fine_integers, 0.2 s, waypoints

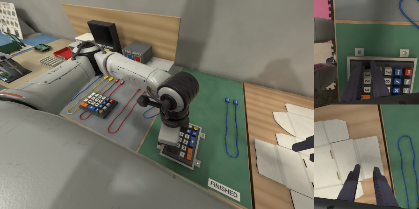R 398 -335 127, 0 0 -100, 34 94 0, 30. L 285 56 55, 0 0 -100, 98 18 0, 17. Base. Head 25 52. Camera 138 32 457, 56 26 -79, 42 -91 0
39775,-33531,12732,5356,30905,-17,2972,28461,5552,5488,-20067,-24154,52,1749,0,0,0,4380,9073

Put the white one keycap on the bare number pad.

39758,-33451,12688,5326,30912,-10,2972,28442,5538,4419,-19891,-24325,79,0,-1,1,-1,4260,9027
